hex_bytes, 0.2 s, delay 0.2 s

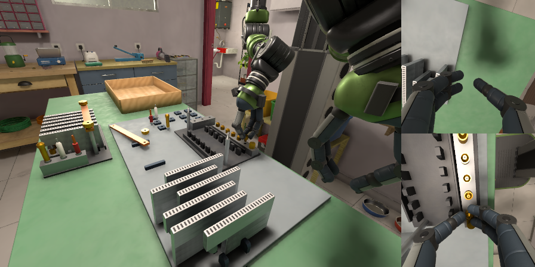R 147 272 510, 1 100 0, 85 -1 53, 4, tips 0 -12 145, 12 8 146, -12 10 146. L 205 170 201, 0 100 0, 66 0 -75, 16, tips 0 17 145, 12 -16 146, -12 -16 146. Base. Camera 348, 1 47 88, 100 -2 0

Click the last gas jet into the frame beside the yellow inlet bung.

7FC803833800800800FFF800800800800800800800800800800800800800800800DF1800800800800800800800800800800800800
